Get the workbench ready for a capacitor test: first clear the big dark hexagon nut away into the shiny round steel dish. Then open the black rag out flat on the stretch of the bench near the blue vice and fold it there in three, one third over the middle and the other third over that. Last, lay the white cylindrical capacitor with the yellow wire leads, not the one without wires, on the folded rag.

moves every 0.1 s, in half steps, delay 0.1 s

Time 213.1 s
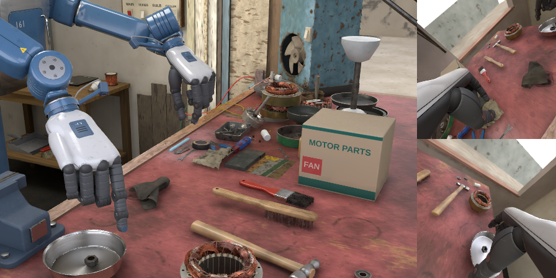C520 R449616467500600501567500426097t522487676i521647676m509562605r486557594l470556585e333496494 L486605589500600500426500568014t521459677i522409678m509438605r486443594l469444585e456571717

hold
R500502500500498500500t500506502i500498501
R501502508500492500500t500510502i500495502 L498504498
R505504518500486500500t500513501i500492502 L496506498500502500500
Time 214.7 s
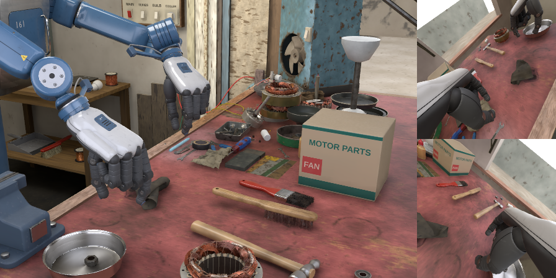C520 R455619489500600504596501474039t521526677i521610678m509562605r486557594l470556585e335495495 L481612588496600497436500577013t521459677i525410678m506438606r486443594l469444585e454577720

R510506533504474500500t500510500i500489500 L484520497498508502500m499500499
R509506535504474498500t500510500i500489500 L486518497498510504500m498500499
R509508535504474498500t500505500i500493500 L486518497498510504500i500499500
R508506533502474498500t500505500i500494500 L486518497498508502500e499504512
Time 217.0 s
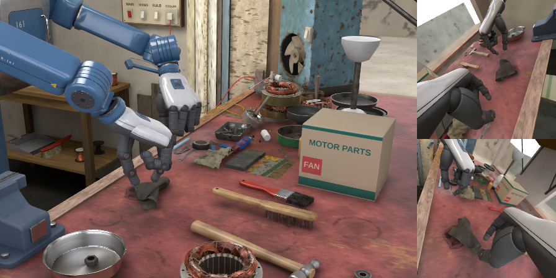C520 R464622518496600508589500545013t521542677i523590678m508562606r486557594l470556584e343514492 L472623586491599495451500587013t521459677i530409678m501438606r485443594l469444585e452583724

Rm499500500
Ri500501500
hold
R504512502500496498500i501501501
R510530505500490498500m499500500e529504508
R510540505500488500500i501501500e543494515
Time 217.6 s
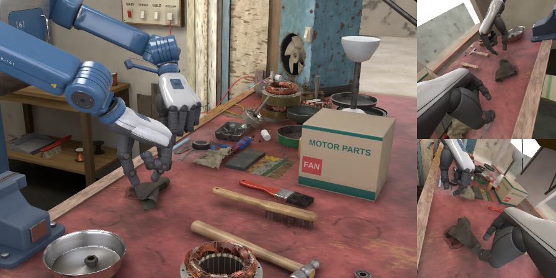C520 R464623518496600508589500546014t521542677i524591678m507562606r486557594l470556584e344515492 L472623586491599495451500587013t521459677i530409678m501438606r485443594l469444585e452583724

R510540503e543488517
R504538500e535484517
R500536500m499500499e531488514
R498534498498500498500e529486514
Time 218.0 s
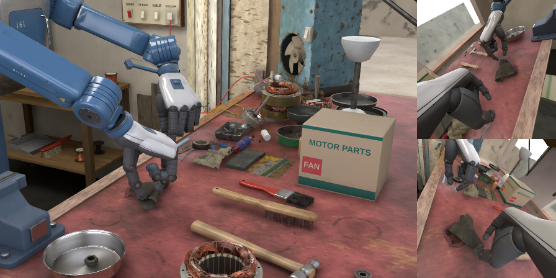C520 R466631519495600508586500550014t521542677i525591678m506562606r486557594l470556584e352514495 L472623586491599495451500587013t521459677i530409678m501438606r485443594l469444585e452583724

R498534498e531486516
R500524498m500499500e525488514
R498512498i499500500e514494507
Ri498500500m501499500e506496502
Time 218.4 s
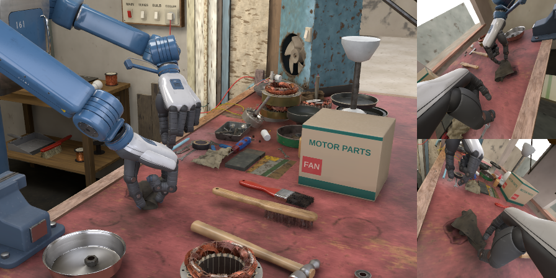C520 R466638519496600507586500550014t521542677i525591678m506562606r486557594l470556584e357512497 L472623586491599495451500587013t521459677i530409678m501438606r485443594l469444585e452584723

hold
Rm501500500
Rt500502500i499502500m501500500
Rt500505499i499498500
R498500500t500506499i499497500
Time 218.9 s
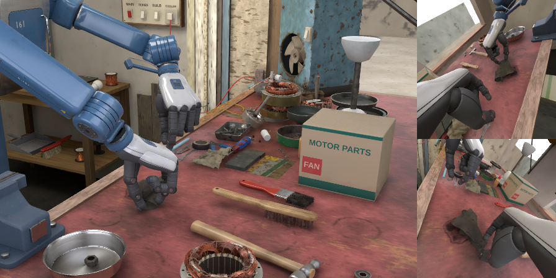C520 R466638519496600507586500550013t521542677i524591678m507562606r486557594l470556584e357512497 L472623586491599495451500587013t521459677i530409678m501438606r485443594l469444585e452583724

Rt500505500
Ri499496500m501500500
Rt500503500i499496500
Rt500504500i500496500
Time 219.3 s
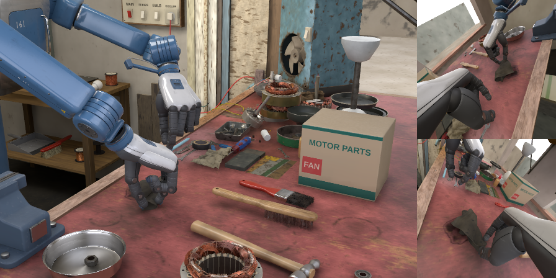C520 R466638519496600507586500550006t522548677i523588678m508562606r486557594l470556584e357512497 L472623586491599495451500587013t521459677i530409678m501438606r485443594l469444585e452583724

Rt499504500i500495500 Lr499500500
Rt499504500i500495500
Rt500504500i500495500
Rt500504500i500495500
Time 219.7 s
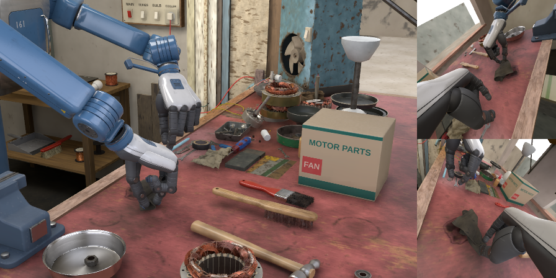C520 R466638519496600507586500550000t521552677i522582678m509562606r486557594l470556584e357512497 L472623586491599495451500587013t521459677i530409678m501438605r484443594l469444585e452583724

Rt500504500i501495500 Lm499500500
Rt500504500i501494500
Rt500505500i501494500
Rt500506500i501493499
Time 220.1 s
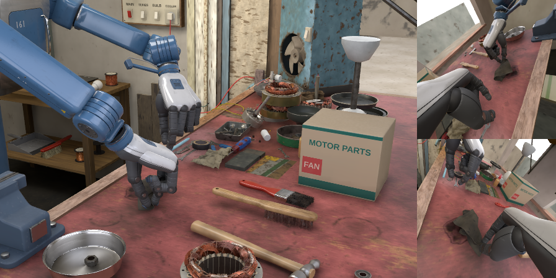C520 R466638519496600507586500550000t521556677i523578679m509562606r486557594l470556584e357512497 L472623586491599495451500587013t521459677i530409678m501438605r484443594l469444585e452583724

Rt500507499i501493498
Rt501510497i502489497m500500499r500500499
Rt502519493i504479493m500500496r500500496l500500497
Rt503527489i505470488m500499495l501500496
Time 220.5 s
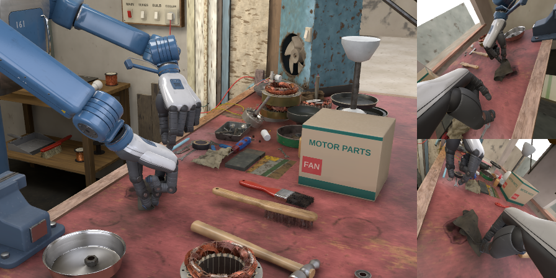C520 R466638519496600507586500550000t521557678i523577679m509562605r486557594l470556584e357512497 L472623586491599495451500587013t521459677i530409678m501439605r484443594l469444585e452583724

Rt502529488i504469487m500500495r500500496l501501496
Rm500500495r500500496l501501496
Rt503529489m500500495r500500496
Rm500500496r499501496l500501497
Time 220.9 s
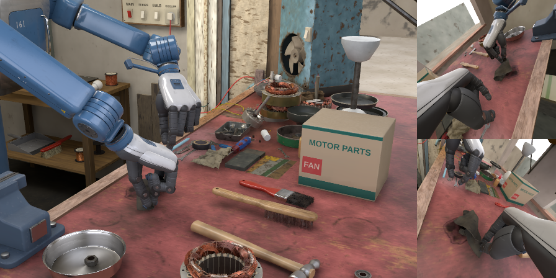C520 R466638519496600507586500550000t521557677i525574679m509562599r486557588l470557580e357512497 L472623586491599495451500587013t521459677i530409678m501439605r484443594l469444585e452583724

Rm500500496r499501496l500501497
Rm500500496r500501496l500501497
Rm500500496r500501496l500501497
Rm500501497l500501497
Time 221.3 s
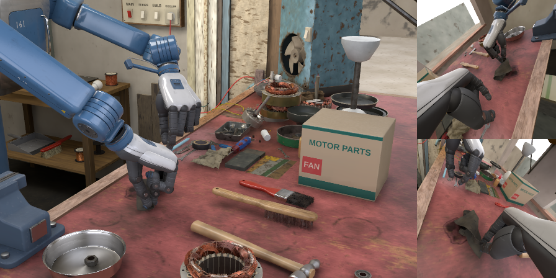C520 R466638519496600507586500550000t520558677i525574679m509562593r486558583l469558576e357512497 L472623586491599495451500587013t521459677i530409678m501439605r484443594l469444585e452583724

Rm500502497r499502498 Lr501500500
Rr499502498
hold
Rm500501499r500502499
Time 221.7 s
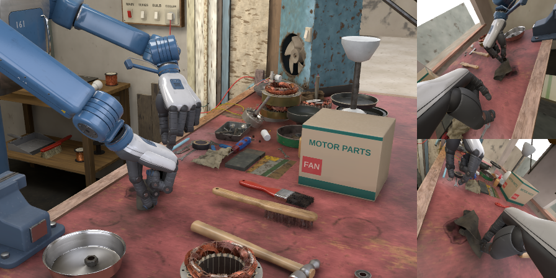C520 R466638519496600507586500550000t519558677i526574679m509563589r485560580l469559573e357512497 L472623586491599495451500587013t521459677i530409678m501438605r485443594l469444585e452583724

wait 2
R498482500
R498462500e484484497
R496448500e473486492
R490444499
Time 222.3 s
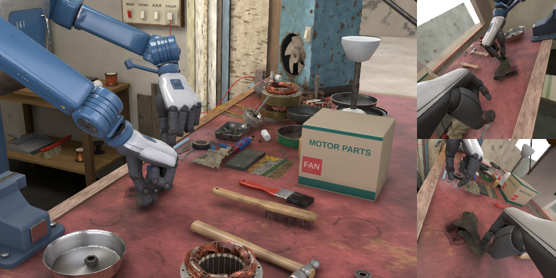C520 R466634520496600507586500550000t519558677i526574679m509564589r486561580l469559572e356510497 L472623586491599495451500587013t521459677i530409678m501438605r485443594l469444585e452583724

R482436499500502500500
R476428502498506500500e454454497
R466426503496508498500e446446498
R460426503496508498500
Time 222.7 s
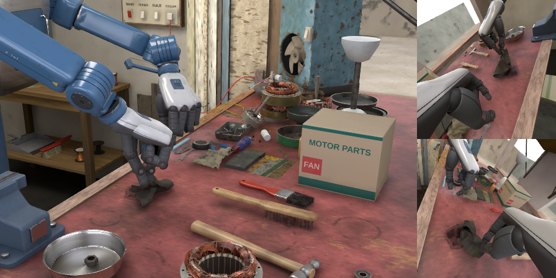C520 R463621520497600506587499549000t518559677i526574679m509564589r486561580l469559572e347504495 L472623586491599495451500587013t521459677i530409678m501438605r485443594l469444585e452583724

R458424505496508500500 Lr499500500
R458426505494508500500e445438510
R462426505494508500500e447442512
R464432503496508500500e454440519
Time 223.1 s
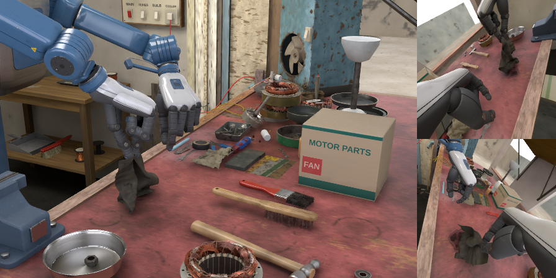C520 R455605521500600503590499543000t518559677i526574679m509564589r486561580l469559572e334492496 L472623586491599495451500587013t521459677i530409678m501439605r484443594l469444585e452583724

R472446502498506502500e470446522
R480464500498504502500e485460519
R490484497e497474512
Re506486506
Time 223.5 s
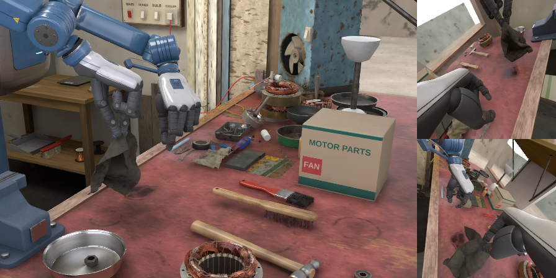C520 R449593522502600500592498538000t519559677i526574679m509564589r486561580l469559572e325483499 L472623586491599495451500587013t521459677i530409678m501439605r484443594l469444585e452584724

hold
R500502498500500502500
hold
hold
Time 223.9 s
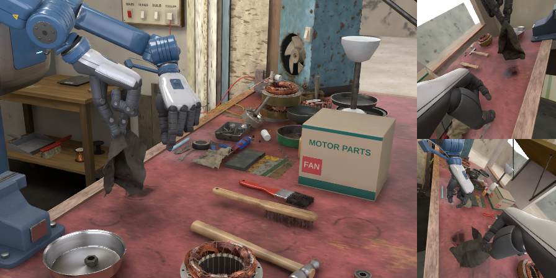C520 R449593522501600500592499538000t519559677i526574679m509564589r486561580l469559572e325482499 L472623586491599495451500587013t521459677i530409678m501439605r484443594l469444585e452583724

R498502498
R498502498
hold
hold
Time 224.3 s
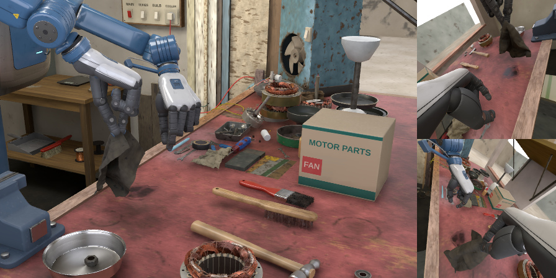C520 R449593522500600500592500538000t519559677i526574679m509564589r486561580l469559572e325481499 L472623586491599495451500587013t521459677i530409678m501439605r484443594l469444585e452583724

hold
hold
hold
hold
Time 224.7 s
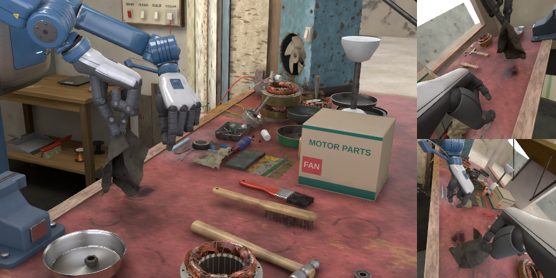C520 R449592522500600500592500538000t519559677i526574679m509564589r486561580l469559572e325481499 L472623586491599495451500587013t521459677i530409678m501439605r484443594l469444585e452583724

hold
hold
hold
hold
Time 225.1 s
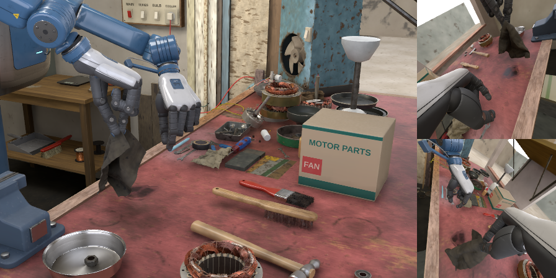C520 R449592522500600500592500538000t519559677i526574679m509564589r486561580l469559572e325481499 L472623586491599495451500587013t521459677i530409678m501439605r484443594l469444585e452583724

hold
Lr501500500
hold
hold
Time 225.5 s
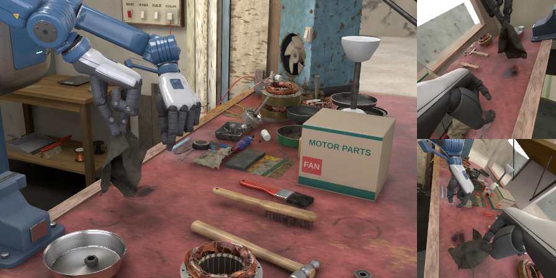C520 R449592522500600500592500538000t519559677i526574679m509564589r486561580l469559572e325481499 L472623586491599495451500587013t521459677i530409678m501439605r484443594l469444585e452583724

hold
hold
hold
hold
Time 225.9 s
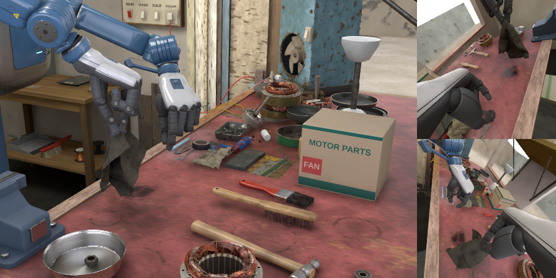C520 R449592522500600500592500538000t519559677i526574679m509564589r486561580l469559572e325481499 L472623586491599495451500587013t521459677i530409678m501438605r485443594l469444585e452583724

hold
hold
hold
hold
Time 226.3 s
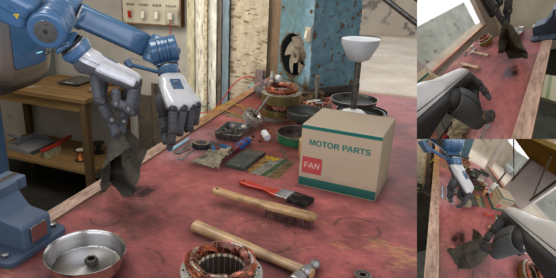C520 R449592522500600500592500538000t519559677i526574679m509564589r486561580l469559572e325481499 L472623586491599495451500587013t521459677i530409678m501438605r485443594l469444585e452583724

hold
L497494486496494506500
L494488471489488511500r499500500
L491482457485482515500
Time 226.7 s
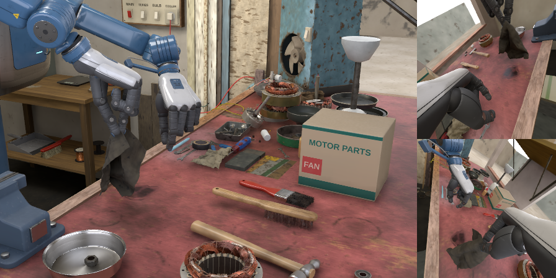C520 R449592522500600500592500538000t519559677i526574679m509564589r486561580l469559572e325481499 L472623585490599493449500586013t521459677i530409678m501438605r485443594l469444585e451584723

L492478451483478517500
L492474447483478517500
L490476449481478517500
L488478449481476519500
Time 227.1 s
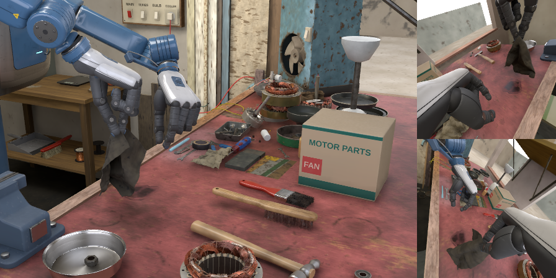C520 R449592522500600500592500538000t519559677i526574679m509564589r486561580l469559572e325481499 L470618575480596480437503578013t521459677i530409678m501439605r484443594l469444585e449588718

L490478449481476517500
L490476447481476517500
L488478447481476517500
L488478449481476517500
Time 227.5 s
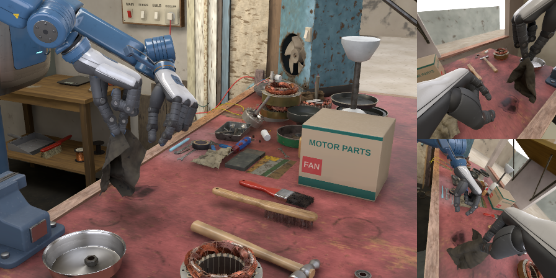C520 R449592522500600500592500538000t519559677i526574679m509564589r486561580l469559572e326481499 L467612564472589463425504566013t521459677i530409678m501439605r484443594l469444585e446594711

L488480449481476517500e480528474
L488484449481478517500
L488490449483480515500
L488498451489486509500
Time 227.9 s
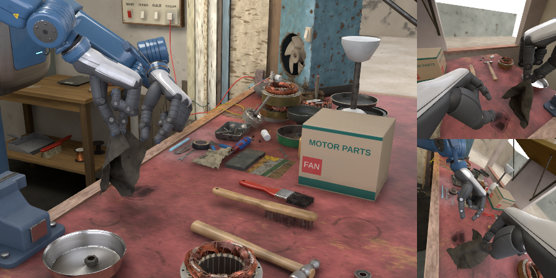C520 R449592522500600500592500538000t519559677i526574679m509564589r486561580l469559572e325481499 L465607552469578446414501552013t521459677i530409678m501439605r484443594l469444585e441599704

L489508455496494504500
L489514457
L489516459
L491516463
